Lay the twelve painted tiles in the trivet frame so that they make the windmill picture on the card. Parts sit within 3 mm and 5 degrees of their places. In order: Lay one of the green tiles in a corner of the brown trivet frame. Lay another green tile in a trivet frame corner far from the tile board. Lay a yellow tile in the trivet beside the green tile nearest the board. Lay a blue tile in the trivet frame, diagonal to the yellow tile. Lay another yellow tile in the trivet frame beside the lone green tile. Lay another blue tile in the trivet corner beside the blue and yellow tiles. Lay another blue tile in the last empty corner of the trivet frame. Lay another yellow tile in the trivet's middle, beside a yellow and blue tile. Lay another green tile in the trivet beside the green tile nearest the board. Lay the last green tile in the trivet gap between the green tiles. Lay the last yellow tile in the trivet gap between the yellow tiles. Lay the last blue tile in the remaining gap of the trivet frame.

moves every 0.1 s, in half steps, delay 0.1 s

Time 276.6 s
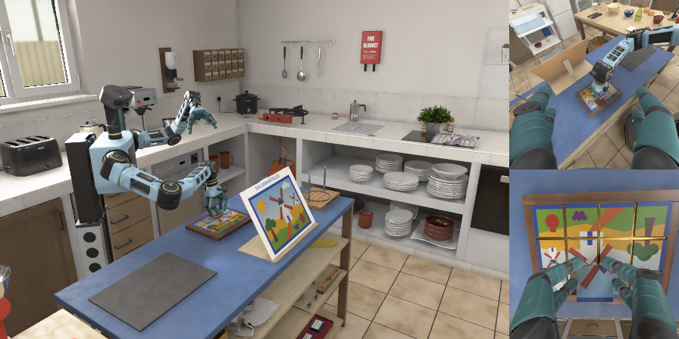C519 R453695672517598495439506421022t519479629i519517628m481534631r481468631e412646606 L434603723529557423404513474112t519566631i519434631m481434631r481566631e378630792

R498512533
R498510517
R498508508
hold
hold
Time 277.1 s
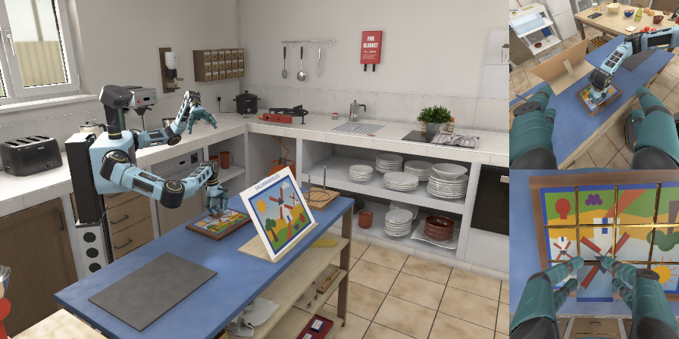C519 R453698677517598496439507421022t519479629i519517628m481534631r481468631e412648609 L434603723529557423404513474112t519566631i519434631m481434631r481566631e378630792

hold
hold
hold
hold
R498498497
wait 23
R499508498500502500500
R500516500
R500518500
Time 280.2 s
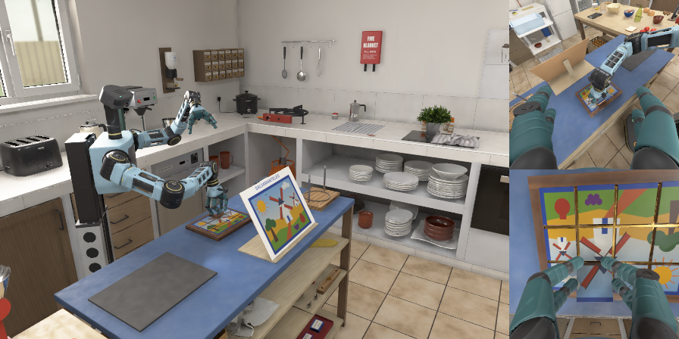C519 R454699676517598496438507422022t519479629i519517628m481534631r481468631e412648609 L434603723529557423404513474112t519566631i519434631m481434631r481566631e378630792

R499514498
R498508497
R499504494
R498500492
R500500491
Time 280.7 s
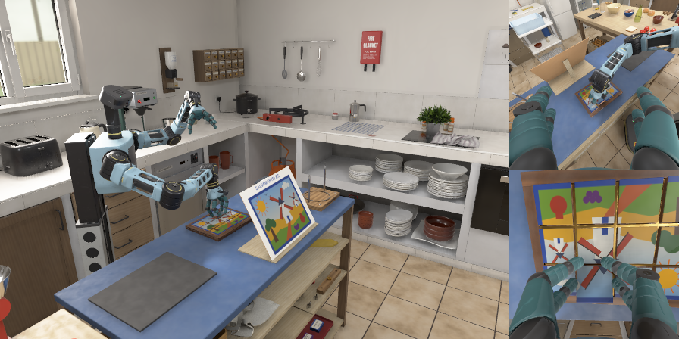C519 R454701676517598496438507422022t519479629i519517628m481534631r481468631e412649609 L434603723529557423404513474112t519566631i519434631m481434631r481566631e378630792

R499500494498500504500
R501502497496500505500
hold
R501502497497500502500
hold
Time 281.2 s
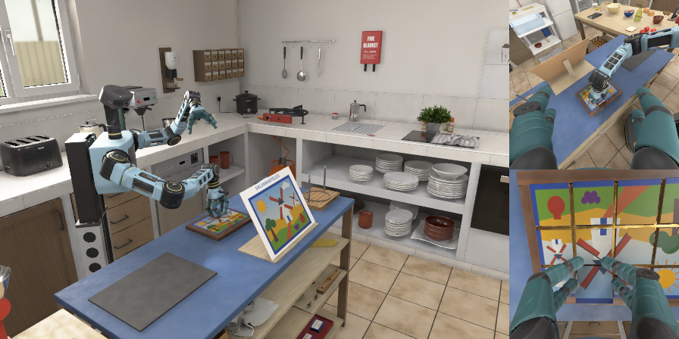C519 R454701676514599494438504422022t519479629i519517628m481533631r481467631e412648610 L434603723529557423404513474112t519566631i519434631m481434631r481566631e378630792

hold
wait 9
R501502497t500497501i500503501m500490499r500510499
R501504497t500487502i500515503m500501500r500499500
Rt500477502i500527503m500511500r500488500
R498500497t500477501i500528502m500514500r500485500
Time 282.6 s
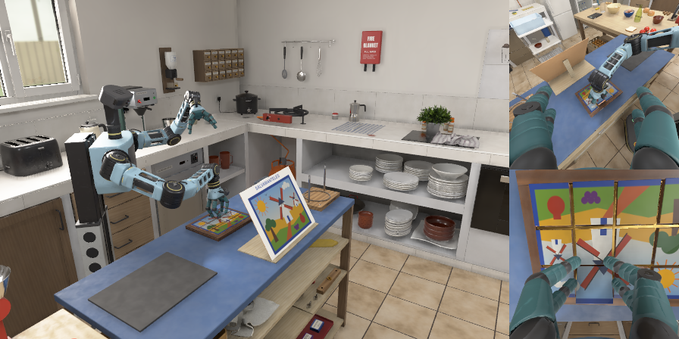C519 R454701676514599493438504422045t519467631i519528631m481535631r481464631e412648611 L434603723529557423404514474112t519566631i519434631m481434631r481566631e378630792

R498496497m500516500r500486500
R496492498m500515500r500492500
R497482499m500511500r500497500
R497472499m500501500
R499456498499498498500m500497500
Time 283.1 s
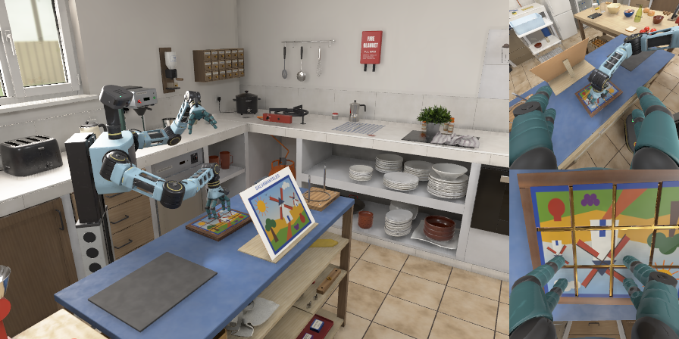C519 R454699675515599493438504422079t519452631i519548631m481553631r481452631e413648610 L434603722529557423404513474112t519566631i519434631m481434631r481566631e378630792

R501438497496494498500
R503414494493482492500m500497500
R504396491489472488500
R505398488487462485500
R505410485485458481500
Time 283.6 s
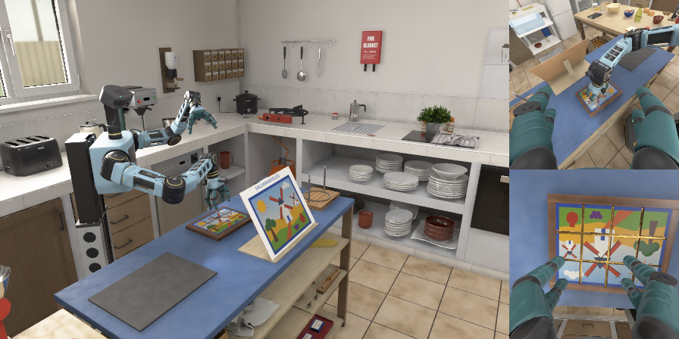C519 R455685675520598491446503416080t519452631i519548631m481549631r481452631e414643609 L434603723529557423404513474112t519566631i519434631m481434631r481566631e378630792

R507428484485456478500
R507440484487458477500
R505454485489462481500
R502466487491468484500
R501478490493476488500
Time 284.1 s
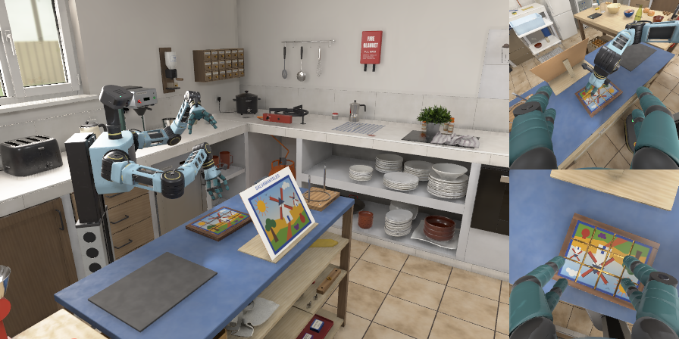C519 R457672672536593491472501404080t519452631i519548631m481548631r481452631e415635606 L434603723529557423404513474112t519566631i519434631m481434631r481566631e378630792

R501486493497482490500
hold
hold
hold
hold
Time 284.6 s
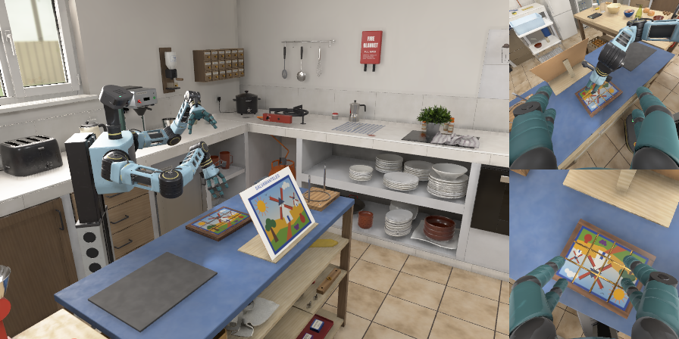C519 R457670671541591493482500402080t519452631i519548631m481548631r481452631e414633602 L434603722529557423404513474112t519566631i519434631m481434631r481566631e378630792

hold
hold
hold
hold
hold
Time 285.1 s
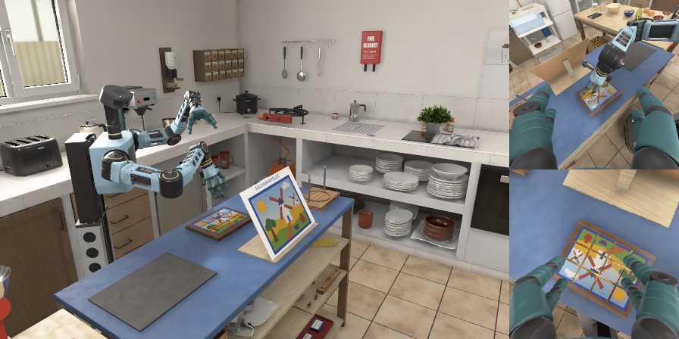C519 R457670671541591493482500402080t519452631i519548631m481548631r481452631e414633602 L434603722529557423404513474112t519566631i519434631m481434631r481566631e378630792

hold
hold
hold
hold
hold
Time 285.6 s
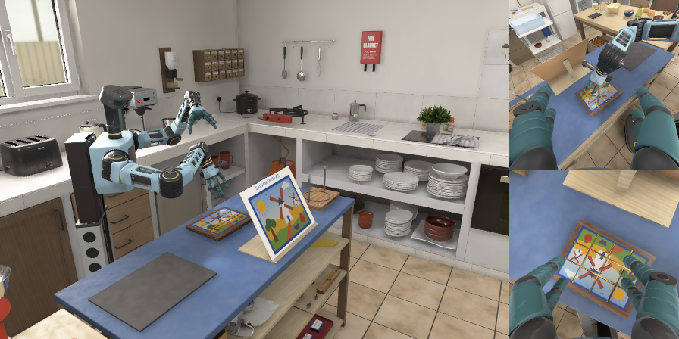C519 R457670671541591493482500402080t519452631i519548631m481548631r481452631e414633602 L434603722529557423404513474112t519566631i519434631m481434631r481566631e378630792

done
